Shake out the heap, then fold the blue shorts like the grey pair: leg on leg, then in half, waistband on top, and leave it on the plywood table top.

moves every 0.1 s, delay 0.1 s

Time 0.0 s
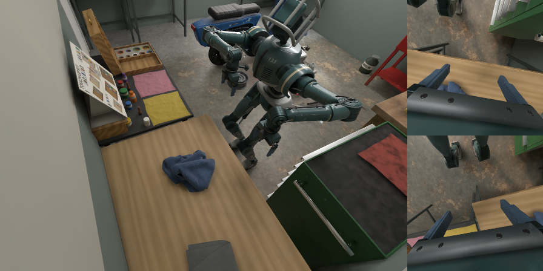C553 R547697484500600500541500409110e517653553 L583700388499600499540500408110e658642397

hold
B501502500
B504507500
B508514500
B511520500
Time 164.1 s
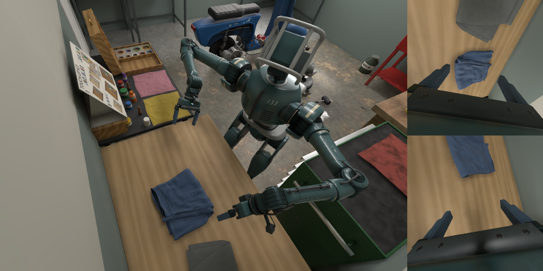C553 R486703418479579443420452464110e486659524 L537698304450587499419453464110e637657322

done
